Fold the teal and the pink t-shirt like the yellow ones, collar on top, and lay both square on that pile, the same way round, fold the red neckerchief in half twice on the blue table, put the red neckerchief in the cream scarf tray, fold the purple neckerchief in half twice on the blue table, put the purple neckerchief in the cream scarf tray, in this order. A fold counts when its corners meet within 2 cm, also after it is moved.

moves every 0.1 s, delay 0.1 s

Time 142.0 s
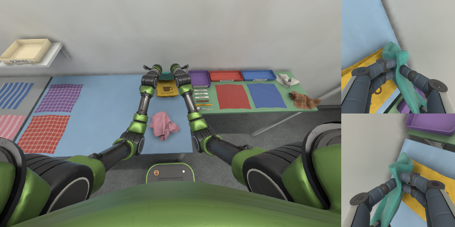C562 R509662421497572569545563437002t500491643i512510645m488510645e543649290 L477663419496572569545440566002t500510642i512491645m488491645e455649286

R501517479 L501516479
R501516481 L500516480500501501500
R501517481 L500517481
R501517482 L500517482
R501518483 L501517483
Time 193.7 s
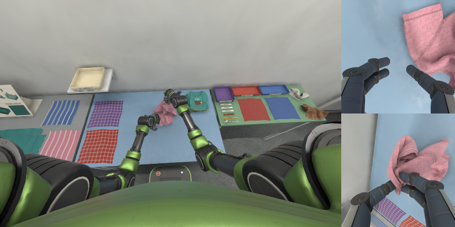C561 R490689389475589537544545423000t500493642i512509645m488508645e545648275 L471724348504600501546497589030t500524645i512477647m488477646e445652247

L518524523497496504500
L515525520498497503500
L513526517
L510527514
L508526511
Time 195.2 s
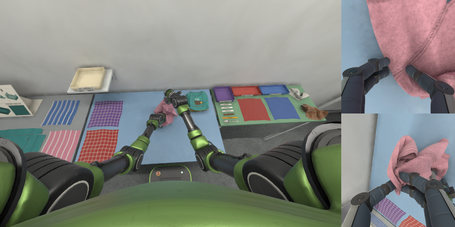C561 R490689389475589537544545423000t500493642i512509645m488508645e545648275 L479745361499600498543502590028t500522645i512477647m488477646e452647272

Lt500500501i500502500m500502500
L500502499t500494499i500506499m500505499
L500502500t500486496i500512497m500511497
Lt500480492i500517494m500516495
L500501500t500483493i500515495m500514496
L501500501t500488495i500511496m500511496
Lt500493498i500508498m500508498
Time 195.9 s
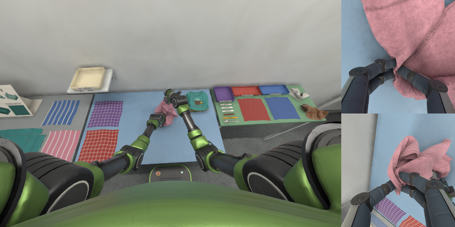C561 R490689389475589537544545423000t500493642i512509645m488508645e545648275 L479746361499600498543502590000t500506639i512491642m488490643e452647273

L501499501
L501499501t500492498i500508498m500508498
Lt500491496i500509497m500509497
L501500501i500510497
L501500501t500490495m500510496
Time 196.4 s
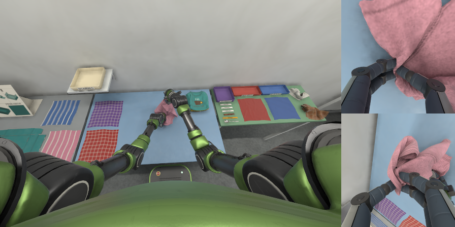C561 R490689389475589537544545423000t500493642i512509645m488508645e545648275 L479746361499600498543502590000t500505641i512492644m488492644e453646274

Li500511496
L502500501
hold
L502500501
hold
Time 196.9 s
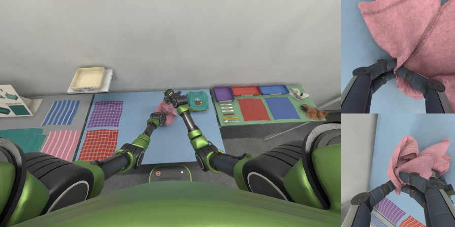C561 R490689389475589537544545423000t500493642i512509645m488508645e545648275 L480746362499600498543502590000t500505641i512492644m488492644e453646275

hold
hold
L500500499t500489495
hold
hold
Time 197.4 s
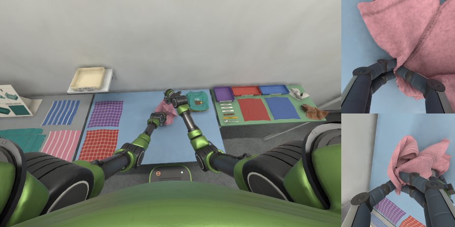C561 R490689389475589537544545423000t500493642i512509645m488508645e545648275 L480746362499600498543502590000t500505641i512492644m488492644e453646275

Lm500510496
L500500499
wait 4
L498496498501501499500
R500498499 L496491498
L494487497501502499500i500511495
R500497499 L493483497501502499500m500510496
L492482496501503499500
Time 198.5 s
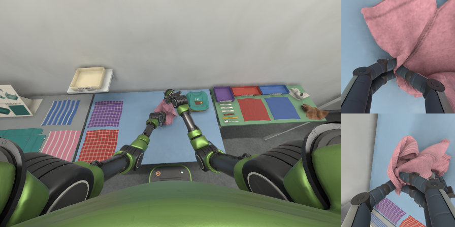C561 R490689389475589537544545423000t500493642i512509645m488508645e545648274 L479743362500600499544501590000t500505641i512492644m488492644e452647273

R500497499 L492479496502503499500
R501496499 L491478496502503498500t500488494i500512495m500510495
R501496499 L490476496
R501495499 L489474496502503498500
R501495499 L489472496
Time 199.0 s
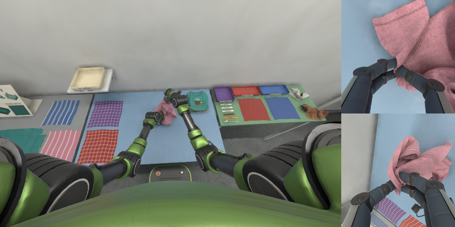C561 R490688389475589537544545423000t500493642i512509645m488508645e545648275 L475735361502600501547498588000t500505641i512493645m488493644e449649266

R501494499 L488470495502503498500
R502494499 L487468496502503498500m500511495
R502494499 L485465495503503498500
R502494499 L484463495503503498500
R502493499 L482460494503503499500
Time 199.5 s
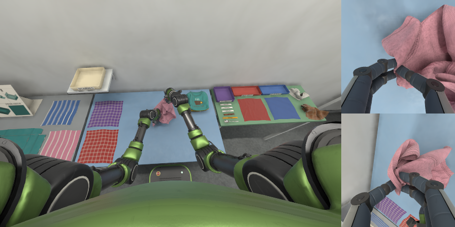C561 R491686389475589537544545423000t500493642i512509645m488508645e545648275 L470723360504600504550494586000t500505641i512493645m488493644e447650259

R502493499 L480457494504503499500
R503492499t500509496i500491497m500492497 L478454494504503499500
R503491499t500497501i500501500m500502500 L477452494505503498500
R505490499501500499500t500489503i500508501m500509501 L476450494505503498500
R506489499t500489503i500508501m500509501 L476448495505503498500
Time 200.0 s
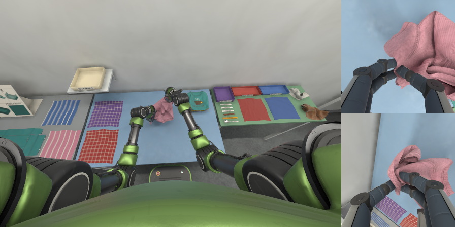C561 R492683389475589537544545423001t500491643i512510645m488509645e545648275 L462706358507599510553488584000t500505641i512493645m488493644e445651252

R508488499t500483502i500515501m500516501 L478447495506503498500
R510487499500500499500t500493501i500507501m500507501 L481446495506503498500
R511488499t500489500i500511500m500511500 L485447495506503498500
R513487499500500500500t500497500i500504500m500504500 L489447496506502498500
R514487499499500502500t500492500i500509500m500508500 L493448498506502498500
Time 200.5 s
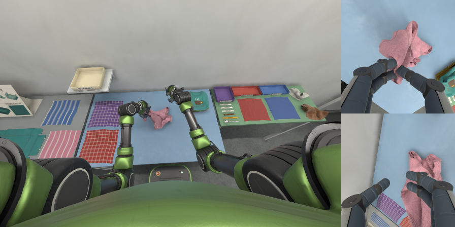C561 R495679390476589538545545423032t500474645i512524646m488524646e546648274 L455686356510598517556480580000t500505641i512493645m488493644e444651248

R516486497499500504500t500497500i500504500m500504500 L497449501507502498500
R517485494498499505500t500495500i500505500m500505500 L499449503507502498500
R520484489498499506500t500497500i500503500m500504500 L500450506507502497500
R522483484498499508500t500497500 L499450507507502497500
R525483480498499509500i500502500 L499451509507502497500
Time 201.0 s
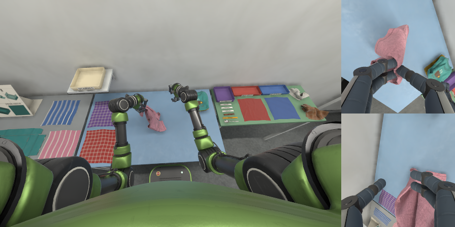C561 R501674388471589536543546422046t500468645i512531647m488531646e548649273 L453667358513596526557471577000t500505641i512493645m488493644e444651249

R525484477497499510500 L500451509507502498500
R526485476497499510500t500499500i500502500m500501500 L500453509506502498500
R525488475497499510500i500501500 L500454509506501498500
R524490476497499511500 L499456508506501498500
R522494477497499511500 L499457507506501498500
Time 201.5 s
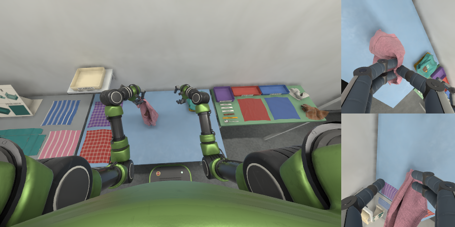C561 R511668380459585532538548421049t500467645i512532647m488532646e552650266 L453648362517593534558463572000t500505641i512493645m488493644e443651258

R520496478497499511500 L500459505505501498500
R518499480497499510500 L501461504505501498500
R516502481497499510500 L502463503504501498500
R515504482498500509500 L503464503504501498500
R514505482498500509500 L504466502504501498500
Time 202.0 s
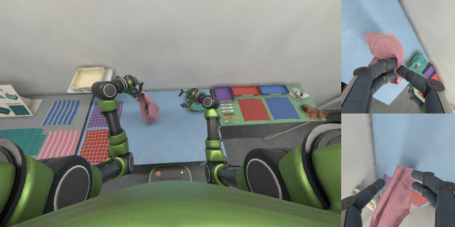C561 R518667372447580528532550419049t500467645i512532647m488532646e554651258 L453633364520590540558457569000t500505641i512493645m488493644e441649266

R514506483498500509500 L505468502504501499500
R512507484498500508500 L506470501504501499500
R511509484498500508500 L506471501504500499500
R511509485499500507500 L506473501503500499500
R510509485499500507500 L506475501503500499500
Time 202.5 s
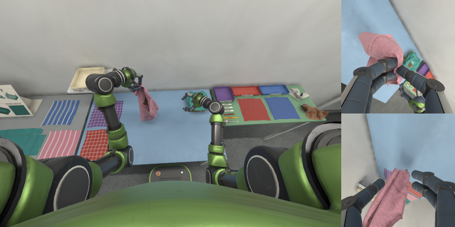C561 R523670366438574526526551418049t500467645i512532647m488532646e555652252 L455621366521587544558452566000t500505641i512493645m488493644e440647274

R509509486499501507500 L506477500503501499500
R508509487498501506500 L506479500
R507509488499500505500 L505481499502500499500
R504507492499500504500 L503487499502500499500
L502492499
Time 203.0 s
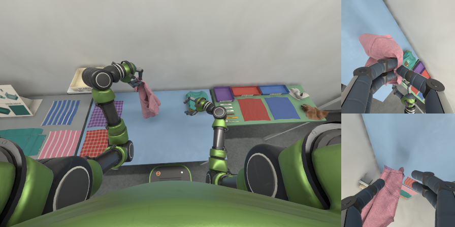C561 R526673361432569525521551417049t500467645i512532647m488532646e554651247 L458613366523586547558450564000t500505641i512493645m488493644e440645279

R501501498
hold
hold
hold
hold
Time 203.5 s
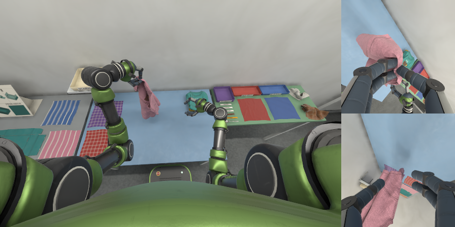C561 R526674361431568525520551417049t500467645i512532647m488532646e554651247 L458612366523585547558449564000t500505641i512493645m488493644e440644280

hold
hold
hold
hold
hold
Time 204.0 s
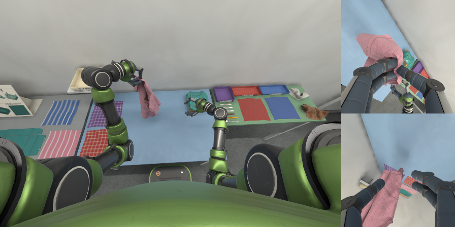C561 R526674361431568525520551417049t500467645i512532647m488532646e554651247 L458612366523585547558449564000t500505641i512493645m488493644e440644280

hold
hold
hold
hold
hold
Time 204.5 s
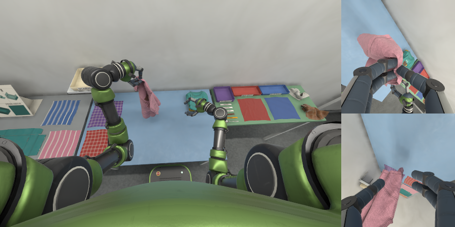C561 R526674361431568525520551417049t500467645i512532647m488532646e554651247 L458612366523585547558449564000t500505641i512493645m488493644e440644280

hold
hold
hold
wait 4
R496498494503498497500
R493497490506496494500
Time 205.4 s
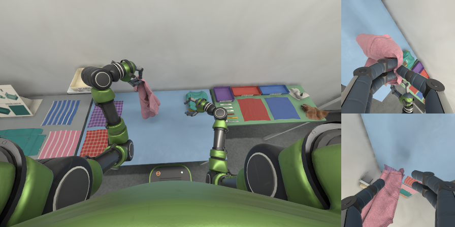C561 R526674361431568525520551417049t500467645i512532647m488532646e554651247 L458612366523585547558449564000t500505641i512493645m488493644e440644280

R489496486510495491500
R488495484511494490500
R486495483512493490500
R485495482513493489500
R484495482514492489500
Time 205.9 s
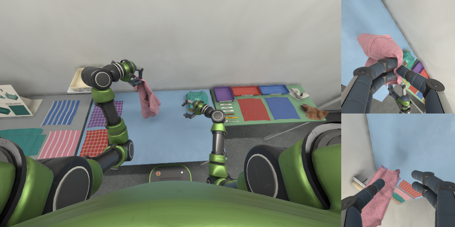C561 R522673356437572529532558425049t500467645i512532647m488532646e553651241 L458612366523585547558449564000t500505641i512493645m488493644e440644280

R484495482514492488500
R483494482515492488500
R482494482515492487500
R481495482516491486500
R480495483516491486500
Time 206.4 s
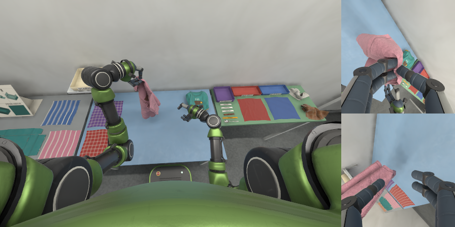C561 R516671349446575538550565442049t500467645i512532647m488532646e554650233 L458612366523585547558449564000t500505641i512493645m488493644e440644280

R480496484517491486500
R479496486517491486500
R478496488518490485500
R478496490518490485500
R477497492518490485500
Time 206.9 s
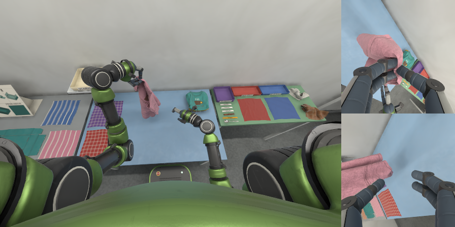C561 R508670344456575549568564464049t500467645i512532647m488532646e558648226 L458612366523585547558449564000t500505641i512493645m488493644e440644281

R477498494518490485500
R476498495518490485500
R476498496518490485500
R476499496517490485500
R476499497517491485500
